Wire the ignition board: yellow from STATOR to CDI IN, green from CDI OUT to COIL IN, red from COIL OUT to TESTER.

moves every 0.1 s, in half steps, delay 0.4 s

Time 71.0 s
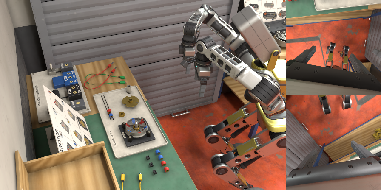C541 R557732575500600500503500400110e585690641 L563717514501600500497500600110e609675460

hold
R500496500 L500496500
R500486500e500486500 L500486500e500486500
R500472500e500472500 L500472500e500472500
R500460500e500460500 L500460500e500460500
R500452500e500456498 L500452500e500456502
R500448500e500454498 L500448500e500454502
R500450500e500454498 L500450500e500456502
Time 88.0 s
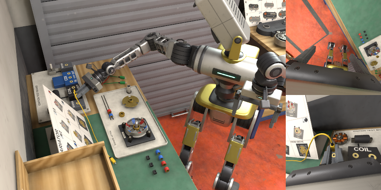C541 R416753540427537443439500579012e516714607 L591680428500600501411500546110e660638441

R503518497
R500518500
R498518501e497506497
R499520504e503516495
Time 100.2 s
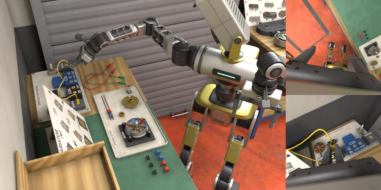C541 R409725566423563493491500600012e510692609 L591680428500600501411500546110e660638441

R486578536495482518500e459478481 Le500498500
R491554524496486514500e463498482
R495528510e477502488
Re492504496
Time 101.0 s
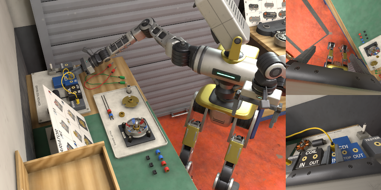C541 R400753584413538468466500594012e509693608 L591680428500600501411500546110e660639441

hold
hold
R501506496
R502514493
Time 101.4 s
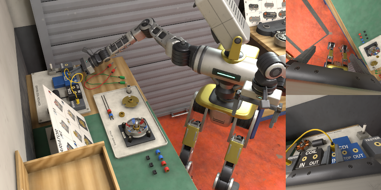C541 R400753584413538468466500594012e509694608 L591680428500600501411500546110e660638441

R504516492498500501500
R502516493
R501516496
R499518498
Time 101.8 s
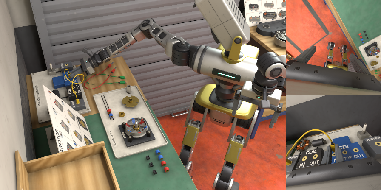C541 R400754583413538468466500594012e509694608 L591680428500600501411500546110e660638441

R500518500
R502520499
R502528499
R502534499
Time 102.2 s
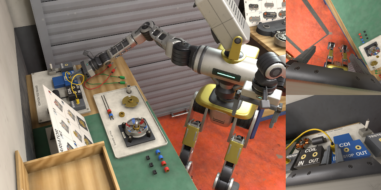C541 R401757582413537468466500594012e509698608 L591680428500600501411500546110e660638441

R502540499
R500542500504498492500
R499540498
hold
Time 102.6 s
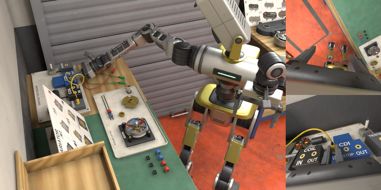C541 R401758582412534468466500594012e510701608 L591680428500600501411500546110e660638441

hold
hold
R499528498
R499518498
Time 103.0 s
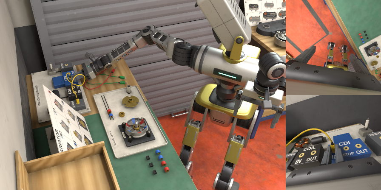C541 R401759582411531467465500594012e510704607 L592680428500600501411499546110e660638441

R499506498
R499498498
R499496498
hold
hold
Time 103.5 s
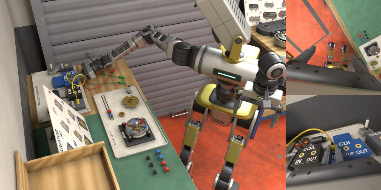C541 R401759582411533467465500594012e510703608 L591680428500600501411500546110e660638441

R499494498499500498518
R502494499
hold
hold
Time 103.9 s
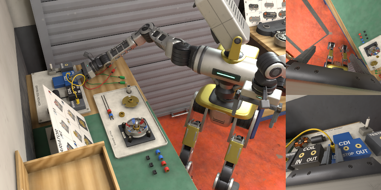C541 R401759582413536468465500594012e509700608 L591680428500600501411500546110e660638441

R503500501
R507496502
R526480511
R545462517501500497500
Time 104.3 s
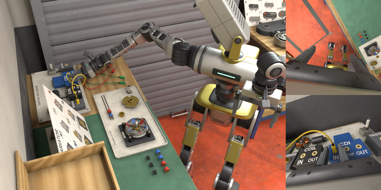C541 R401758582413537467465500594030e509699608 L591680428500600501411500546110e660638441

R543450518503496491500
R531448511505494484500
R525450505509492481500
R523450506509492481500
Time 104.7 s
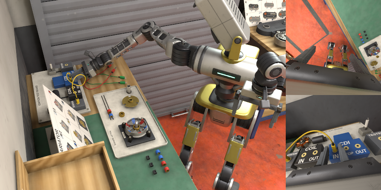C541 R403757583413537467465500594030e512698609 L591680428500600501411500546110e660638441

R523454507510494478500
R523458507511496476500
R524458509511496474500
R526460511512496471500
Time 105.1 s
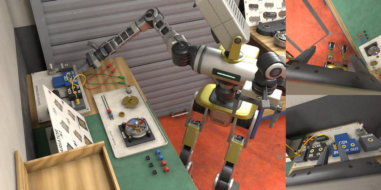C541 R411746586418547466462500593030e514677609 L591680428500600501411500546110e660638441

R538470515516502464500e472418408
R553480521521508454500e470428396
R562490525521514447500
R566498524521516445500
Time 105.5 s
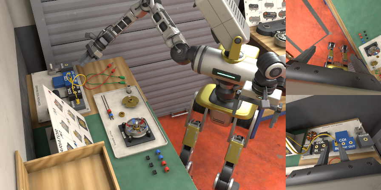C541 R416736587429563468459500591030e508654596 L591680428500600501411500546110e660638441

R570508516519518446500
R574516509517518447500
R581526498515518447500
R583538491513518446500
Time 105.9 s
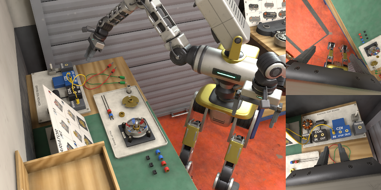C541 R427731591452585481463500593030e502638575 L591680428500600501411500546110e660638441

R581552490512518444500
R576564489509518443500
R569574493508516443500
R563578495506514446500
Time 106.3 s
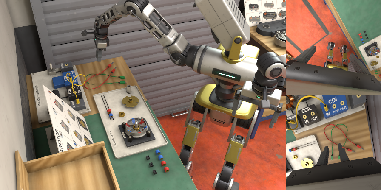C541 R442734593487599497476500597030e493638554 L591680428500600501411500546110e660638441

R551564497503512457500
R535544498501508470500
R516522499502504485500
R506508500501502496500
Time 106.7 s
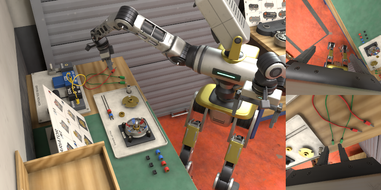C541 R459747591528596503488500599030e482651546 L591680428500600501411500546110e660638441

hold
hold
hold
R510526499499510503500
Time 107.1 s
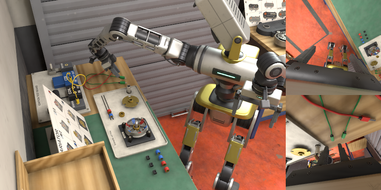C541 R467757591551586503495500600030e476663548 L591680428500600501411500546110e660638441

R520552498499520503500
R522560497498518501500
R515552500
R510538499e494524508
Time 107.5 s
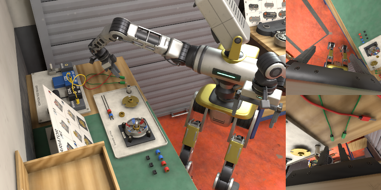C541 R467757591551586503495500600030e476663549 L591680428500600501411500546110e660638441

R506526500
R504512499
R500504500
R500500500
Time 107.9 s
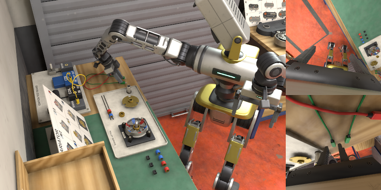C541 R471768591550587497506501600030e474668554 L591680428500600501411500546110e660638441

R500500500500500500470
hold
hold
hold
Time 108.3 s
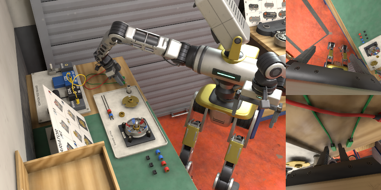C541 R472772591550587497506501600030e474670554 L591680428500600501411500546110e660638441

hold
hold
R498466501503500501500
R496430501502500506500
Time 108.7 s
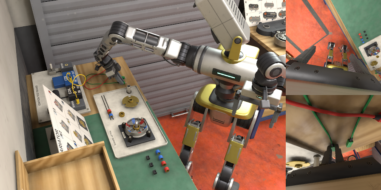C541 R472772591550587497506501600012e474670554 L591680428500600501411500546110e660638441

R488402502501502518500
R481392506503504530500e538408461
R475388506504504541500e551402463
R473392506502504541500e558410472
R481418506501504531500
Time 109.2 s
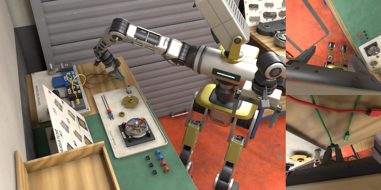C541 R471762591547588498506500600012e475665551 L591680428500600501411500546110e660638441

R487448504501504518500
R490466503502502514500
R490466503502502514500
R492464502502502512500e516482485
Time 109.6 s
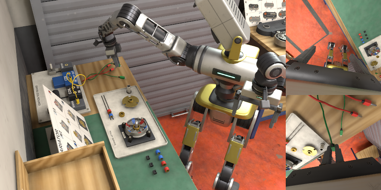C541 R466739592520598499509500600012e486645544 L591680428500600501411500546110e660638441

R492464502502502512500e485520444
R480450504502502520500e456564405
R463428507504502534500e452582406
R445420511505502544500e472558442
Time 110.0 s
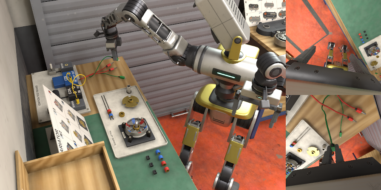C541 R464731593509600499511500599012e492638542 L591680428500600501411500546110e660638441

R426434517505502551500e490520482
R406462521506500553500e498498507
R393502525507500548500e493500523
R389536526504500541500
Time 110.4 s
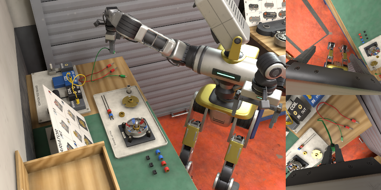C541 R458718594490599502513499599012e486648527 L591680427500600501411500546110e660638441

R393558525504500534500
R398566523503498530500
R402570520503498530500
R404574515503498530500
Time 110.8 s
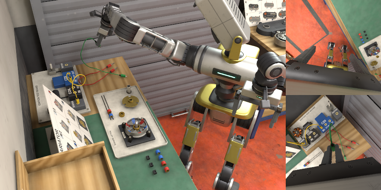C541 R438713598456590506512500599012e484650526 L591680428500600501411500546110e660638441

R409580509504498532500
R417584503504498534500
R424590496503498537500e477568555
R435586493502500535500e483568560
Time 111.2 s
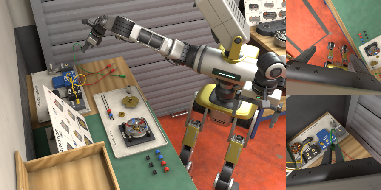C541 R417727603437578507511500599012e479655537 L591680428500600501411500546110e660638441

R453570496502500527500e492554557
R471546494501500516500e497538545
R488522495500500508500e499520523
hold
